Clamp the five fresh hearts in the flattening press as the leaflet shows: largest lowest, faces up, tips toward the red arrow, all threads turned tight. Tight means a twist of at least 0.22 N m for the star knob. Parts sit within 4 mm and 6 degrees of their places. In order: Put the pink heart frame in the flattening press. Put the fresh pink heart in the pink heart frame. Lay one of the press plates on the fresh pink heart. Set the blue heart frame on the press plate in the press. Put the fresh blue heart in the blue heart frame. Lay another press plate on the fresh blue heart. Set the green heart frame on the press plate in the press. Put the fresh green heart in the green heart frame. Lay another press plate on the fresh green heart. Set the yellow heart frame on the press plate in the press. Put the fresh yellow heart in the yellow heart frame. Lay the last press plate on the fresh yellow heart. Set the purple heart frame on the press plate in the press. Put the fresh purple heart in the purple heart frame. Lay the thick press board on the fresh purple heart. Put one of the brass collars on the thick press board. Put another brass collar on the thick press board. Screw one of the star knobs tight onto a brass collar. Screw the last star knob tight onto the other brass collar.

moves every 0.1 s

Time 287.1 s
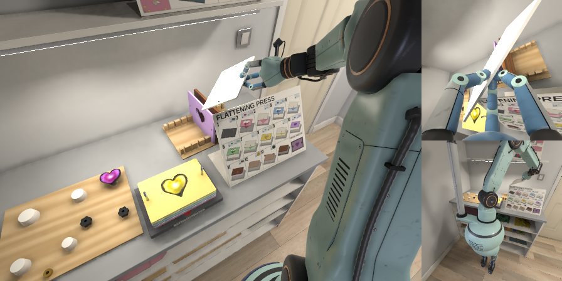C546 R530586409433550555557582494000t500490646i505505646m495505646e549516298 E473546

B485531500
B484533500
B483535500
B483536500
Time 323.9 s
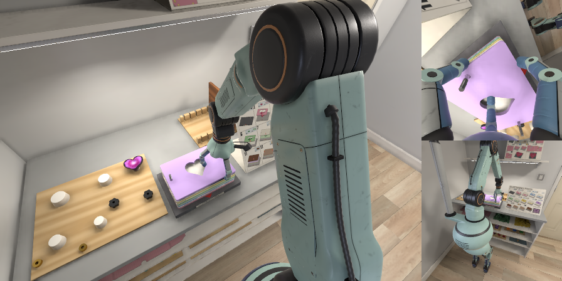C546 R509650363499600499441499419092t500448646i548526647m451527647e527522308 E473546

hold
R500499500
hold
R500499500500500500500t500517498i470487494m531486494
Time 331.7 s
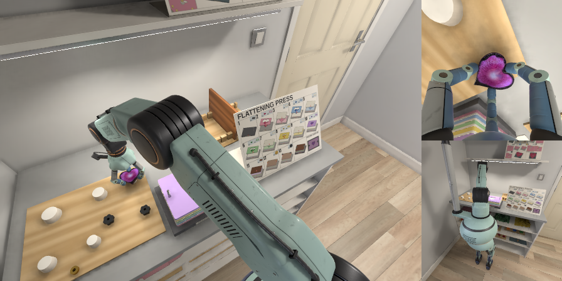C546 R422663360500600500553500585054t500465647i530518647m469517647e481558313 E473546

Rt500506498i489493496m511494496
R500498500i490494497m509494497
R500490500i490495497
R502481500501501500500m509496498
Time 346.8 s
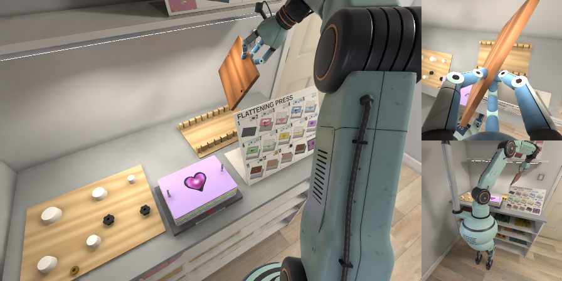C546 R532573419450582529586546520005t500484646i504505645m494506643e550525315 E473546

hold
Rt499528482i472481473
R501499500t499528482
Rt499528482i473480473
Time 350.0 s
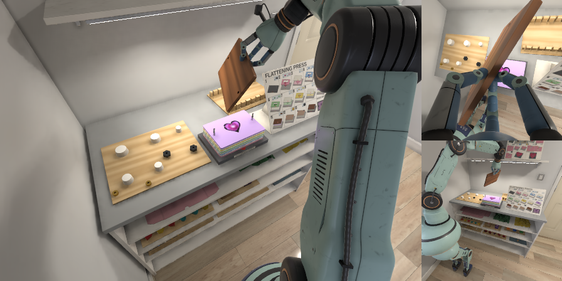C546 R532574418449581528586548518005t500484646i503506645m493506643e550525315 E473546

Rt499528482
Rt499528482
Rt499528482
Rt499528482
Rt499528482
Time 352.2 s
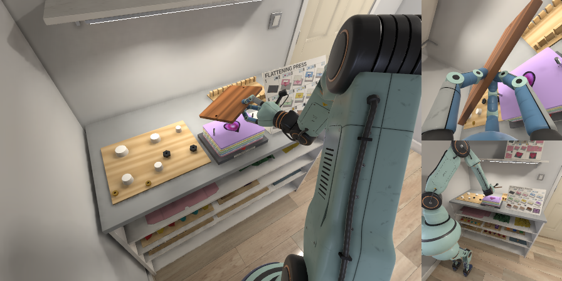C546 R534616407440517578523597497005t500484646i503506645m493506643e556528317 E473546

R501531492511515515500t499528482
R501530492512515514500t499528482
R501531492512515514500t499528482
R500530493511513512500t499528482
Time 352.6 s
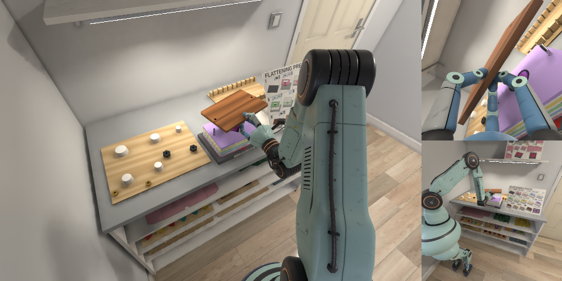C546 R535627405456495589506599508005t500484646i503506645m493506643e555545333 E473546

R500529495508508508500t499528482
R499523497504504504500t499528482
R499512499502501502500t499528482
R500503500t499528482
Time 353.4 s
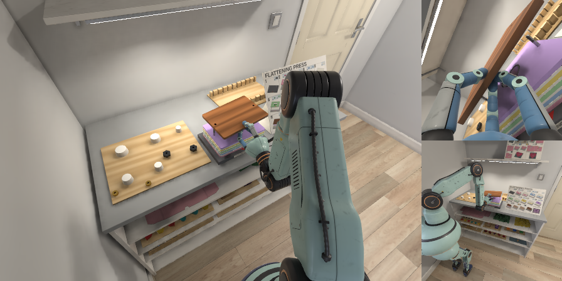C546 R535637403464486592500599515005t500484646i503506645m493506643e553559342 E473546

R500498501t499528482
Rt499528482
Rt499528482
Rt499528482
Rt499528482
Rt499528482
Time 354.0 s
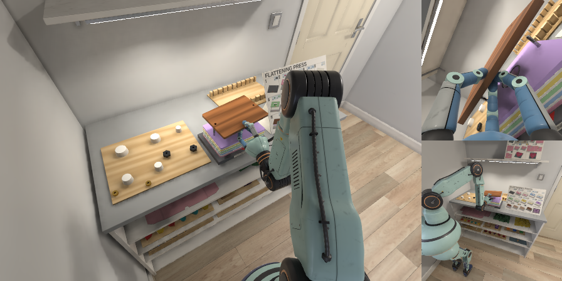C546 R535637403464486592500599515005t500484646i503506645m493506643e553559342 E473546

R499503499500502501500t499528482
R497507498499504502500t499528482
R496510498498505502500t499528482
R495510498497505502500t499528482
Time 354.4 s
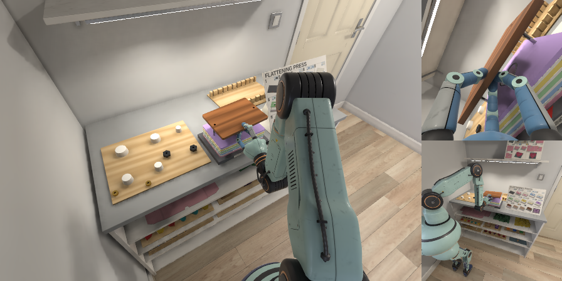C546 R535639403468488594499599513005t500484646i503506645m493506643e550560343 E473546

R497507498t499528482
Rt499528482
Rt499528482
Rt499528482
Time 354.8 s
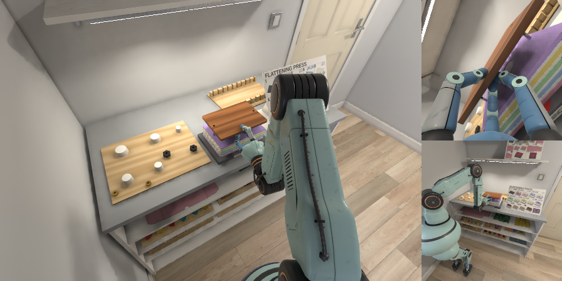C546 R534641402471489595498599511005t500484646i503506645m493506643e548561344 E473546

Rt499528482
R500500500500500500500t499528482
R500501501t499528482
R500502501500499500500t499528482
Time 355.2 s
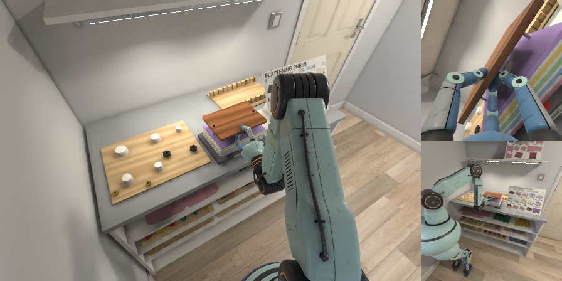C546 R534642403471490595499599510005t500484646i503506645m493506643e548561344 E473546

R500502500t499528482
R501503499t499528482
R500504500t499528482
R500503500t499528482
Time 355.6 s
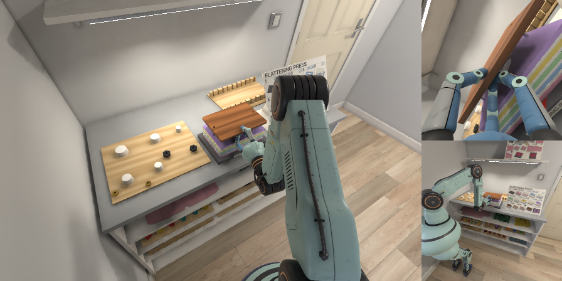C546 R534644403470491595499600509005t500484646i503506645m493506643e548563344 E473546

R500501500t499528482
Rt499528482
Rt499528482
Rt499528482
R500502500498500498500t499528482
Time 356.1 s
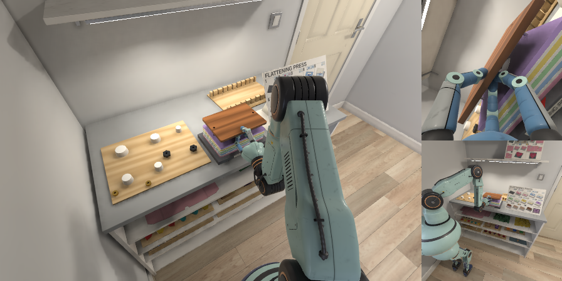C546 R534644403470491595499600509005t500484646i503506645m493506643e548563345 E473546

R500504500494500496500t499528482
R500504500493500495500t499528482
R500503500494500496500t499528482
R500502500496500498500t499528482m524485480
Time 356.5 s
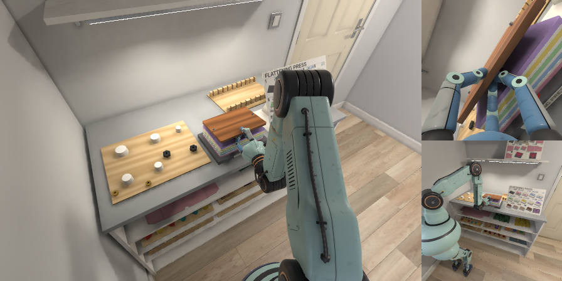C546 R534646403470502595505600500005t500484646i503506645m493506643e548558342 E473546

Rt499528482
Rt499528482
Rt499528482
Rt499528482
R499501501t499528482
Rt499528482m524485479
Rt499528482
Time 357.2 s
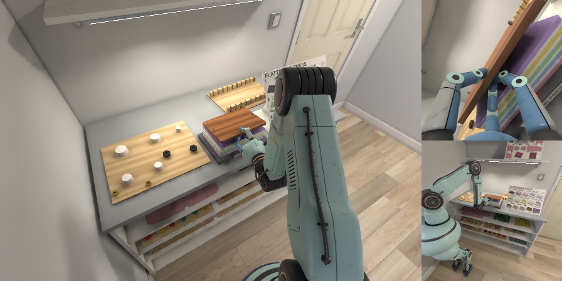C546 R534646403470504595505600498005t500484646i503506645m494506643e548556342 E473546

R498501500t499528482
R499501499t499528482
Rt499528482
R500501499t499528482
R501501500t499528482
Rt499528482
R501501501t499528482
R500501502t499528482
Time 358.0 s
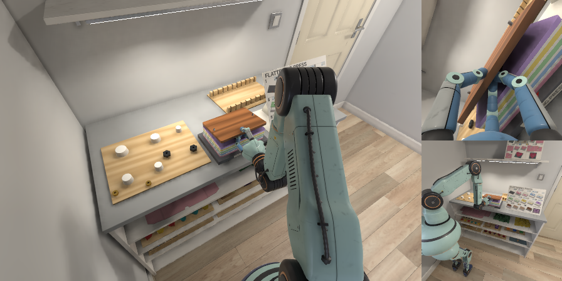C546 R534646403470504595505600498005t500484646i503506645m493506643e549556342 E473546

R499501502t499528482
R498501501t499528482
R499501500t499528483
Rt499528483
Rt499528482
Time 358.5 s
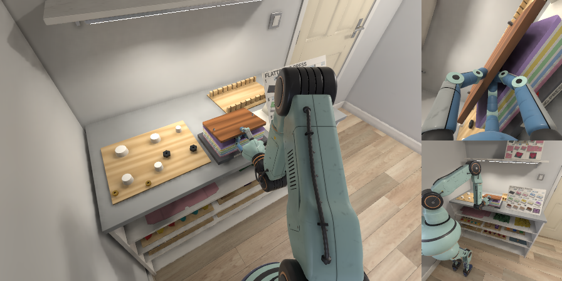C546 R534646403470504595505600498005t500484646i503506645m493506643e548556342 E473546

Rt499528482
Rt499528482
R499502500501500499500t499525484i475482476m522486481
R500502499t500512494i488491491m511493493
R500501498t500499500i500501500m500501500
R501502496t500498500i502502500m498502500
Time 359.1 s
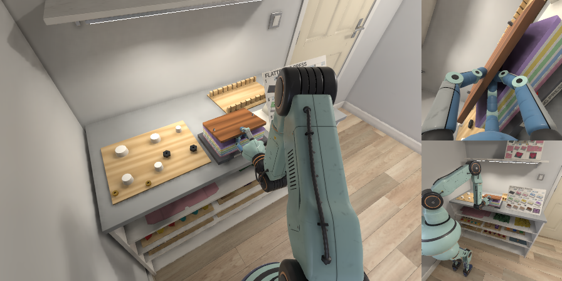C546 R534646403470504595506600498007t500481647i504506646m493506643e548556341 E473546

R502502494t500496500i503503500m496503500
R503503492t500488499i516508500m486508501
R503504491t500487500i517507501m482510503
R504504490t500493500i515506501m480512504
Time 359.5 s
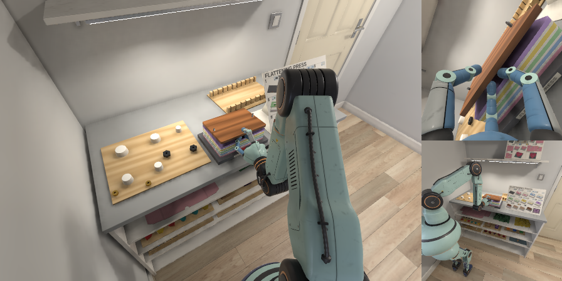C546 R536647399470504595506600498033t500470646i518513646m482510644e550557342 E473546

R504503489t500500501i509502501m482511504
R505502485t500503500m485509503
R507500481m489509502
R508498479m495503501
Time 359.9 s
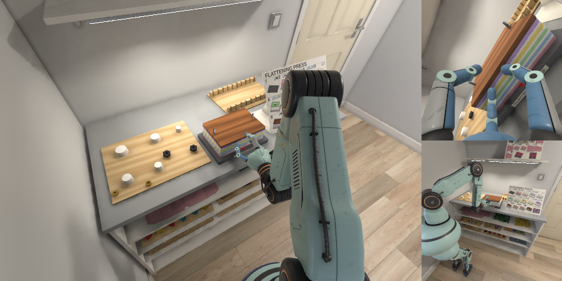C546 R538647392470504595506600498047t500472647i524514647m466520647e553558342 E473546

R508499478m506496500
R505499484m509494500
R503499494m509494499
hold
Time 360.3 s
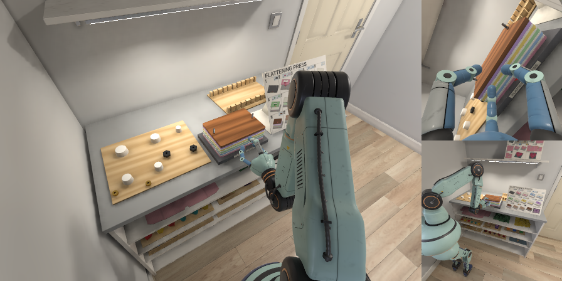C546 R540646386470504595506600498041t500472647i524514647m474515647e556559342 E473546

hold
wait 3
R500501500
hold
hold
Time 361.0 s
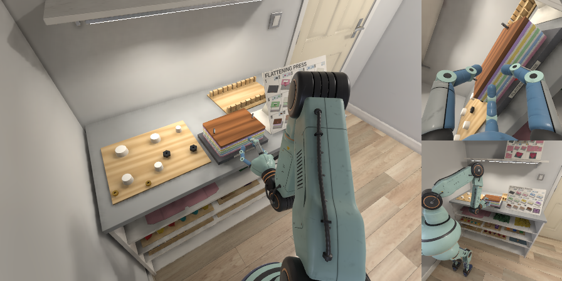C546 R540647387470503595506600498040t500472647i524514647m475514646e557559342 E473546

hold
Rt500496502i504503502m497502502
Rt500481505i517510505m484509505
Rt500465504i533519503m468519504
Rt500457500i541523499m460523499
Rt500466496i533519495m467519495
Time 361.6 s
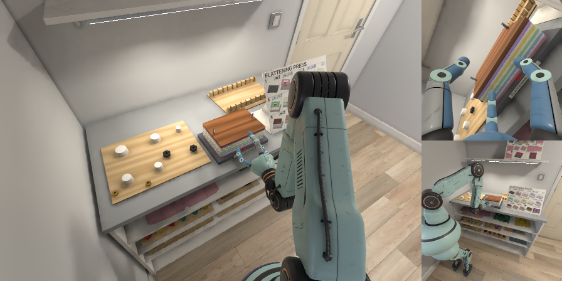C546 R540647386470503595506600498104t500440652i552530652m448530652e557559342 E473546

Rt500479495m481511495
Rt500489497
Rt500494498
hold
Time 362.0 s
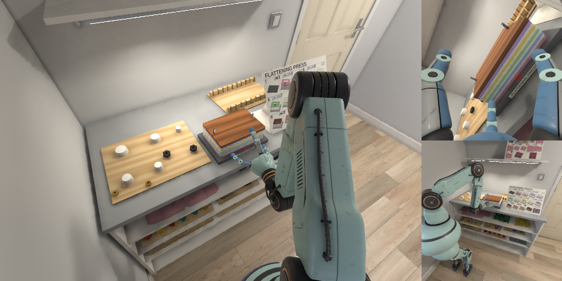C546 R540647386470503595506600498142t500417647i571541647m430541647e557559342 E473546

Rt500502500i498499500m501499500
R502496499502496498500t500514500i490494500m510494500
R505489499506492494500i490494500
R506482497512487490500t500511500i490495500m509495500
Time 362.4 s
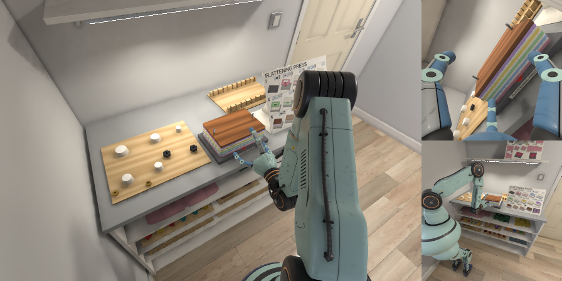C546 R541645386466502594509600501134t500425647i565537647m435537647e561558341 E473546

R503478495517481487500t500507499i491495499m508495499
R491480491520477484500t500505500i490494500m509495500
R476486488521476483500t500505500i490494500m509495500
R464492487521476484500t500506500i490494500m510494500
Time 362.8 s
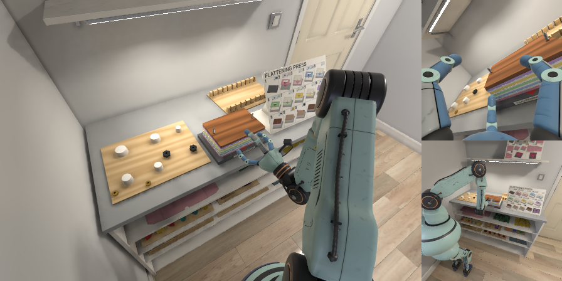C546 R536636382436488576526590536107t500436647i552530647m447531647e570557338 E473546

R457497487521477484500t500507500i490494500m510494500
R457499487521477484500t500508500i490494500m510494500
R457499487521476484500t500508500i490494497m510494499
R459499488521476483500t500508500i490494493m510494494
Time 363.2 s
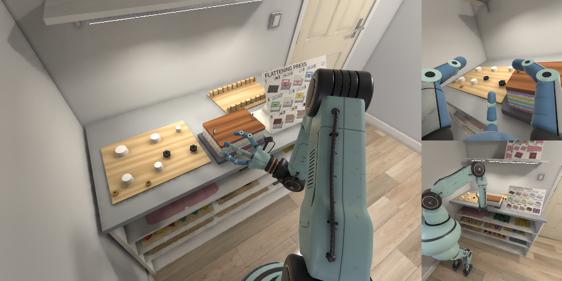C546 R517635375412487545527566571084t500444647i540523646m458524647e564556339 E473546

R462499489521477483500t500508500i490494489m510494490
R463498490521477483500t500508500i489494489m511494487
R463498490520477483500t500512494i490494492m510494490
R464498490520477483500t500512491i491495496m510495495
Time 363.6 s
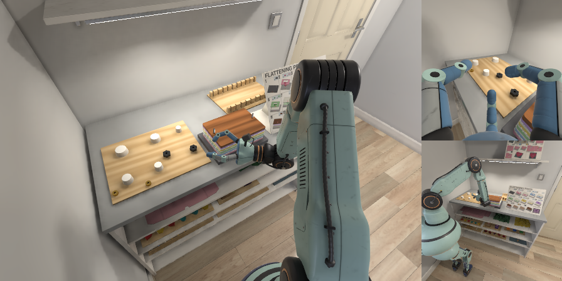C546 R502635370401500514513538592059t500453647i528516635m471517636e553550337 E473546

R465498490520477484500t500512489i498499499m503498499
R465497490521477484500t500512491i497498500m504498500
R464497491521477483500t500510494i498499500
R464497490520478483500t500507497
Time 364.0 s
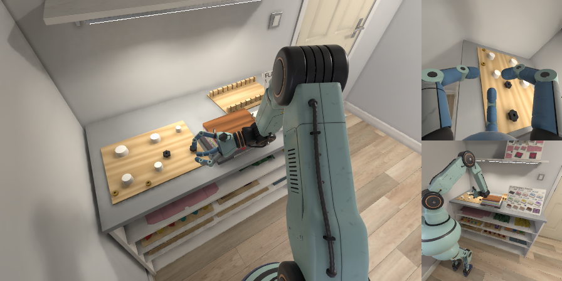C546 R484634364406529480480503598038t500471634i522513633m477513633e541542332 E473546

R463497489520478483500t500501501i498499499m502499499
R461496488521477484500t500499501i492495495m508495495
R459496488521478484500t500499500i500500499m501500500
R458498487521478484500t500503499i501501501m499501501
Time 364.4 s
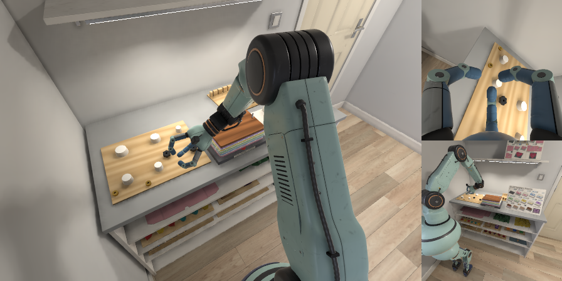C546 R468634359427559465447483583029t500472634i517510630m483510630e527534322 E473546

R456499486521478483500
R455501486521478483500
R455504487520478484500
R458512489520478484500
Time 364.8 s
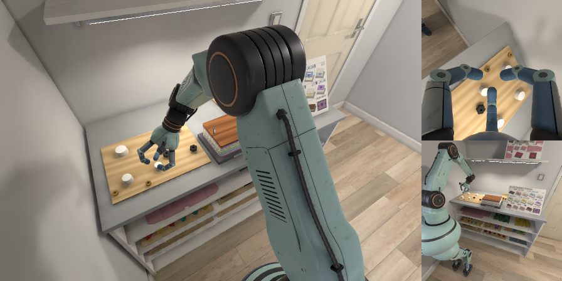C546 R449636353458585468418479552032t500475633i521512633m479512633e512531313 E473546

R463519493521478483500
R474529499521478484500
R486540505520479484500
R495540508517482486500
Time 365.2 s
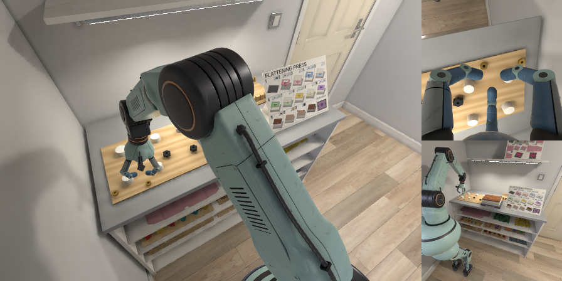C546 R438649353489599488402491516033t500475633i521512633m479513633e497538310 E473546

R499532508513486490500
R501520505508492494500
hold
R502501500501500499500
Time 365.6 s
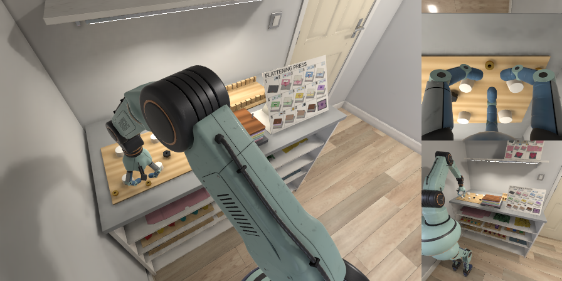C546 R438658355499600500400499501033t500475633i521512633m479513633e491543310 E473546

hold
R501501500
R501507501
R502516502
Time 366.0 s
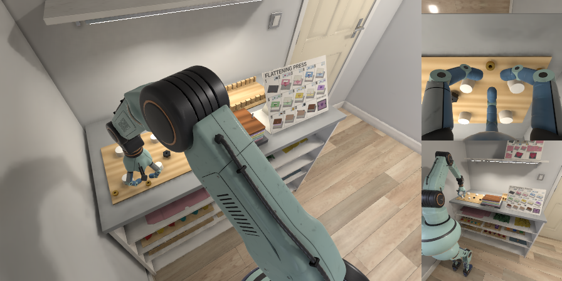C546 R438659356500600500400500502033t500475633i521512633m479513633e491544310 E473546

R502520503
R501518502
R501516501
R501515500
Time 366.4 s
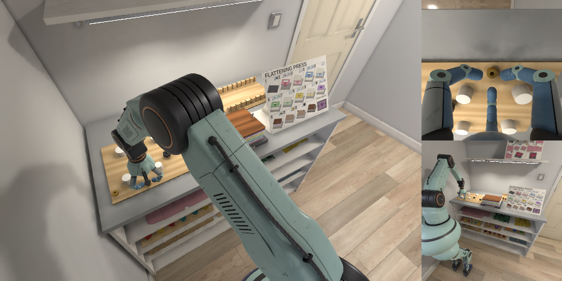C546 R439666356500600500400500502033t500475633i521512633m479513633e489548312 E473546

R500515500
R500514500
R500509500
R500504500
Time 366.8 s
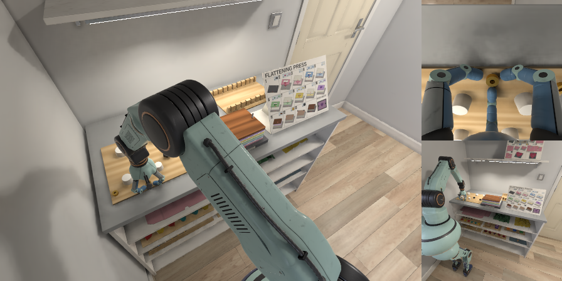C546 R439672356500600500400500502032t500475633i521512632m479513633e487551314 E473546

hold
Ri501500500
Rt500502500i499499500m502498500
R501502500t500505500i496498500m504497500
R501501500
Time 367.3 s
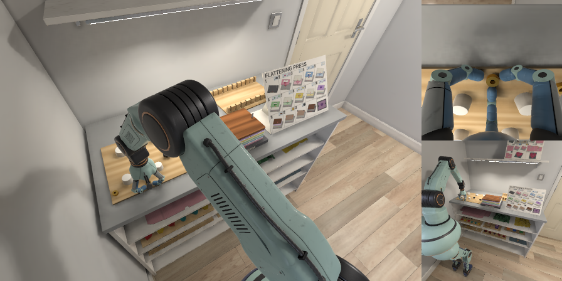C546 R439673356500600500400500502027t500478632i519511632m481511632e487551314 E473546

R501494500i496498500m504498500
R500486500t500503500i496498500m504498500
R504481503t500503500i496497500m504498500
R510481508t500503500m504498500
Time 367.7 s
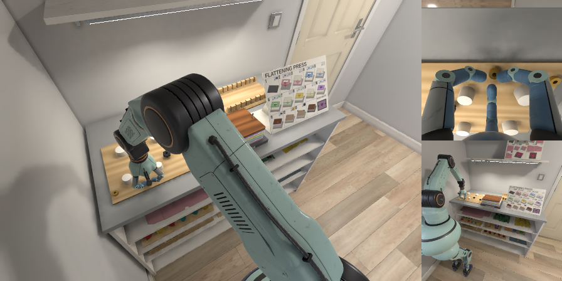C546 R440667357500600500400500502019t500482632i515509632m485509632e489548313 E473546

R522481517t500504500i496497500m504498500
R534479526t500504500i496498500m504497500
R541478531t500504500i496498500m504497500
R544478533t500504500i496498500m504497500
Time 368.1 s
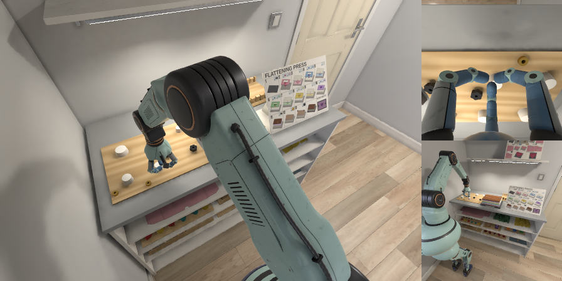C546 R455657369499600500400499502008t500487632i510506632m490506633e498542315 E473546

R545478534t500504500i496498500m504498500
R546478535t500504500i496498500m504498500
R545478535t500504500i496498500m504498500
R545478534t500504500i496497500m504498500
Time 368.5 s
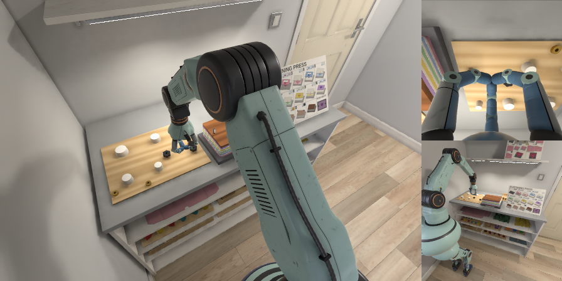C546 R476647384499600500400499502000t500491633i507504633m493504633e510538319 E473546

R545478534t500505500
R545478534501500499500t500502499i497498498m503498498
R544479534t500503497i495497496m505497496
R543479533t500503497m506497496
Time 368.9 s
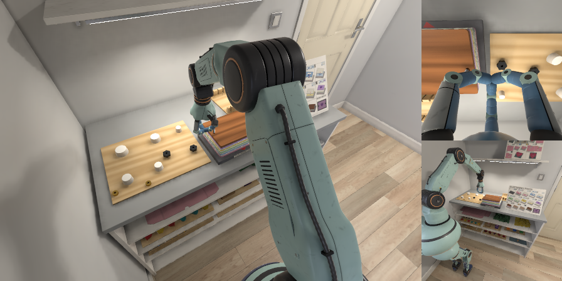C546 R496637399499600500400499502000t500492633i507504634m494503634e520538324 E473546

R535488526500501499500
R523501517
R511506509
hold
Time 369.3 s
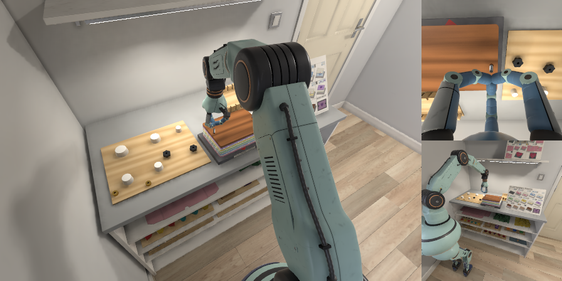C546 R504637406500600500400500502000t500492633i507503634m494503634e525541328 E473546

R500500500
hold
hold
R493502495t500501499i498499498m503499498
R484505488t500492500i506504499m494504499
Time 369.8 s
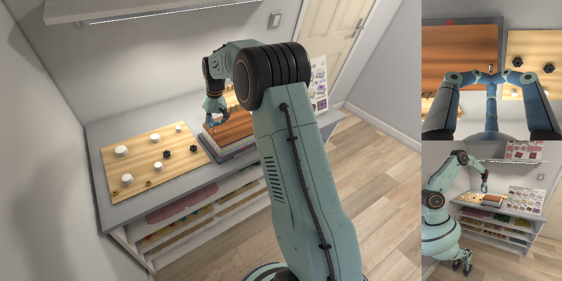C546 R504637406500600500400500502000t500492633i507503634m494503634e524540328 E473546

R473508480t500485500i513508499m487509499
R464511473t500484500i514508499m485509499
R458513469t500490500
R456514467i505503500
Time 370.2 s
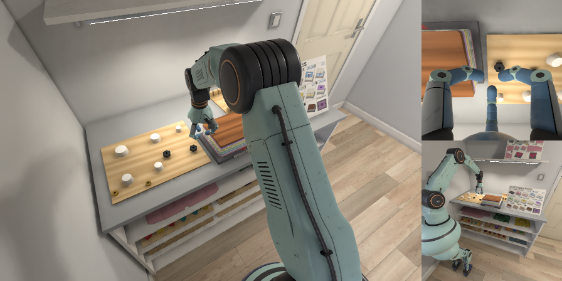C546 R488642394501600501400501502029t500476633i519511632m481511633e517538323 E473546

R457513467m498501500
R458513468
R458513468
R457514467
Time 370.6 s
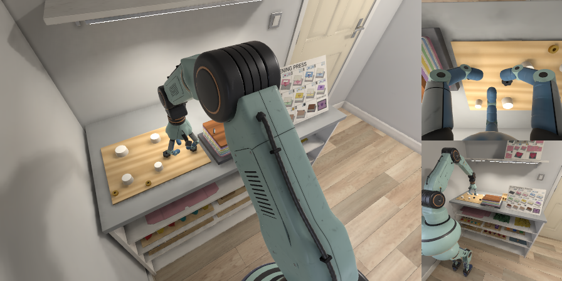C546 R470648380501600501400501502033t500475633i521512632m479512633e508537318 E473546

R456514467499499501500
R457514468
R458513469
R459513469
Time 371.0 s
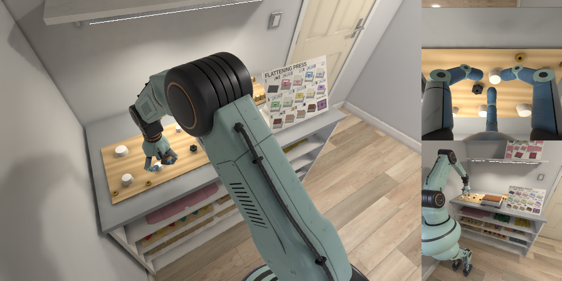C546 R450654365501600500400501502033t500475633i521512632m479512633e498540313 E473546

R466510474
R475508480
R486504489
hold
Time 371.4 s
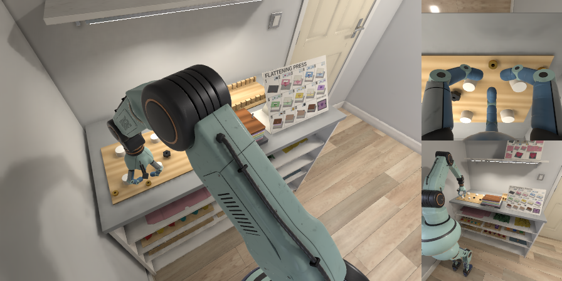C546 R439657356500600500400500502033t500475633i521512632m479512633e491543310 E473546

R499500500
hold
R500501500
R501507500
R501516501
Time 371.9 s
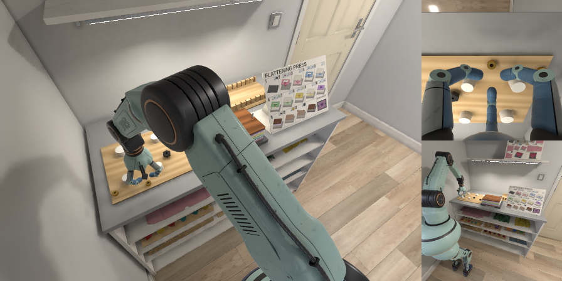C546 R439659356500600500400500502033t500475633i521512632m479512633e491544310 E473546

R500520501
R499519501
R500517500
R500515500
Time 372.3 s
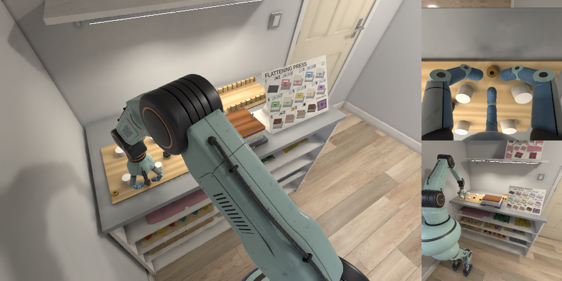C546 R439667356500600500400500502033t500475633i521512632m479512633e489548312 E473546

R500515500
R500514500
R500510500
hold
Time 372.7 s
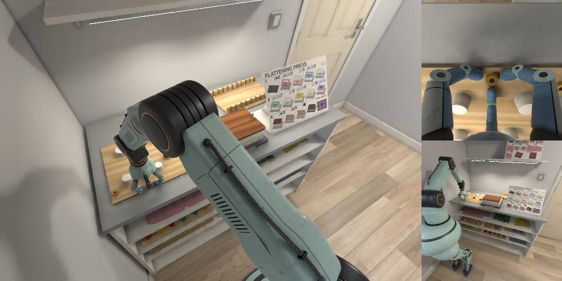C546 R439672356500600500400500502033t500476633i521512632m479512633e487552314 E473546

hold
Rt500505500i496498500m504498500
hold
Rm504498500
